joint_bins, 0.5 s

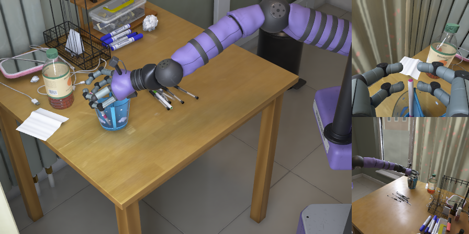R joints -76 68 48 61 46 -35 4, 4 871 138, 10 94 -33, 99 -8 9, 21, tips 18 -18 130, 18 18 131, -18 19 131, -18 -19 131. Torso joints 397. Camera -1167 592 1049, 76 2 -65, 1 -100 -2

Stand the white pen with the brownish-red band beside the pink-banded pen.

150 110 137 139 183 151 100 42 128 128 128 128 128 128 128 128 128 128 128 128 128
